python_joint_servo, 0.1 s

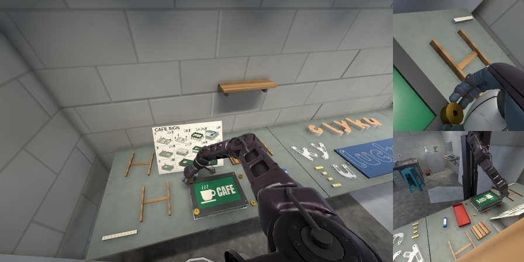R joints 65 36 -120 56 -25 40 71, 474 -191 895, 0 0 -100, 7 100 0, 27, tips 12 19 105, 20 59 105, 5 59 105, -8 34 51, -18 34 46. Torso joints 879. Base. Head -28 42. Camera 126 -43 1607, 66 -34 -67, -47 -89 0
arm.servo_j([1.134, 0.631, -2.090, 0.971, -0.429, 0.695, 1.236])
arm.gripper.move(0.027)
arm.move_thumb(0.012, 0.019, 0.105)
arm.move_index(0.020, 0.059, 0.105)
arm.move_middle(0.005, 0.059, 0.105)
arm.move_ring(-0.008, 0.034, 0.051)
arm.move_little(-0.018, 0.034, 0.046)
torso.move(0.879)
base.move(0.000, 0.000, 0.000)
head.move(-0.484, 0.732)

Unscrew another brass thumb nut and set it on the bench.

arm.servo_j([1.181, 0.736, -2.177, 1.276, -0.342, 0.192, 1.575])
arm.move_ring(-0.008, 0.034, 0.053)
